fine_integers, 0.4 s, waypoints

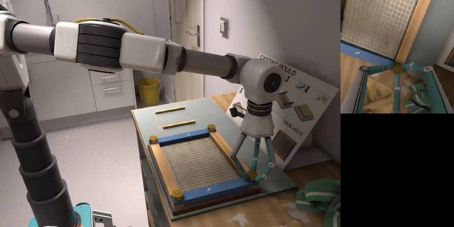R 678 -502 921, 0 0 -100, 99 -16 0, 22, tips 0 -17 199, 16 9 199, -15 8 199. Base. Camera 316 -1049 1459, 21 86 -47, 96 -27 -6
67838,-50154,92090,-23912,-20375,78,2222,0,-1720,19899,1575,858,19870,-1540,811,19865,0,0,0

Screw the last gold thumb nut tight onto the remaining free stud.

68017,-50045,91978,-31112,-4680,-49,754,100,380,19199,-1534,-552,18511,1114,-413,18768,12,3,-1
